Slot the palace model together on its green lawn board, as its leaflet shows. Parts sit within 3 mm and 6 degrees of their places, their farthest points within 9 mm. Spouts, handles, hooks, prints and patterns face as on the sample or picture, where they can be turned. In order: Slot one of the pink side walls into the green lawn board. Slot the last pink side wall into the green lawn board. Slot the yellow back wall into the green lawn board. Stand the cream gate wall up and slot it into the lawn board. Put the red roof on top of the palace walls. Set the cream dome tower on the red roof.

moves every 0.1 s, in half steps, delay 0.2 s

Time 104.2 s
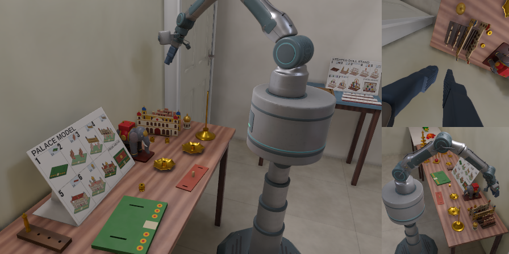C525 R473592670461591510476500403018e555484604

R503538497e497548503
R503538499e497548503
R501536498e497548503
R501540496e497550503
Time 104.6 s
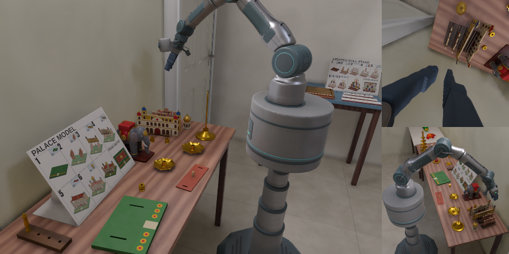C525 R473601670461591510476500403018e555493604

R501542496e497550503
R503542497e497550503
R503538499e497548503
R503536497e497546503
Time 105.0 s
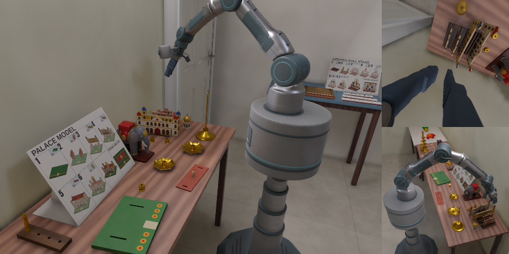C525 R473610670461591510476500403018e555502604

R501536496e497546503
R501540496e497548503
R501540498e497548503
R501536498e497546503
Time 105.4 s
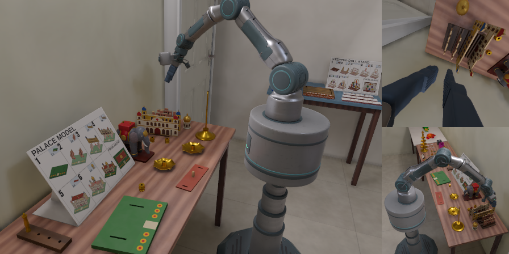C525 R473618670461591510476500403018e555511604

R503538497e497546503
R503538497e497546503
R501538496e497548503
R501538498e497548503
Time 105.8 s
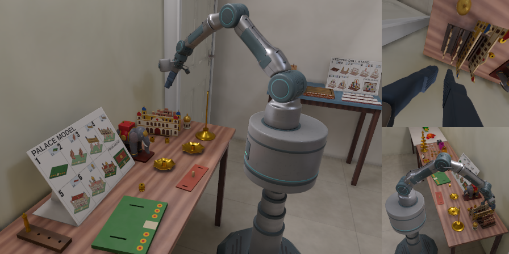C525 R473627670461591510476500403018e555519604

R501540496e497548503
R503538499e497546503
R503536497e497546503
R501538498e497546503
